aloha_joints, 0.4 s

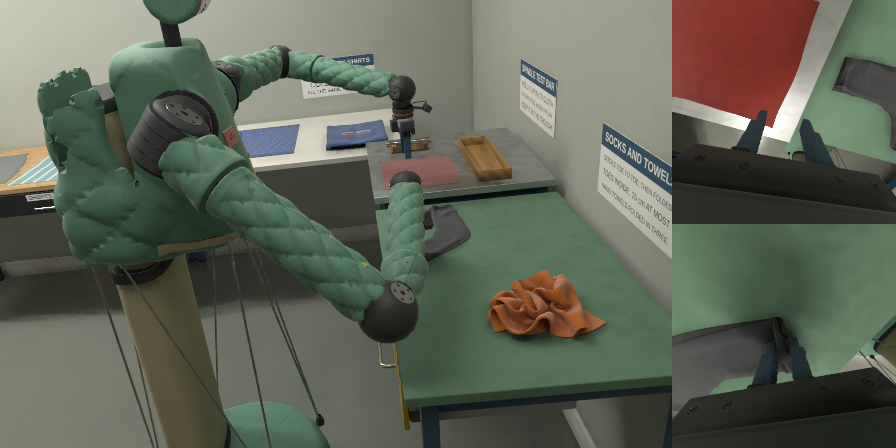R joints 51 25 -79 114 50 -93 134, 580 68 835, 8 7 -99, -77 -62 -11, 17. L joints 74 80 -86 119 81 -81 45, 608 490 987, 1 0 -100, 9 -100 0, 47. Torso joints 765. Base. Camera 446 -1346 1617, -5 90 -43, 99 0 -11
[1.293, 1.401, -1.498, 2.077, 1.421, -1.409, 0.779, 0.42, 0.882, 0.441, -1.370, 1.996, 0.881, -1.623, 2.332, 0.16, 0.765, 0.000, 0.000, 0.000]

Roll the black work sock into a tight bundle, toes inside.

[1.293, 1.401, -1.498, 2.078, 1.421, -1.409, 0.779, 0.42, 0.879, 0.440, -1.365, 1.992, 0.854, -1.592, 2.326, 0.07, 0.765, 0.000, 0.000, 0.000]
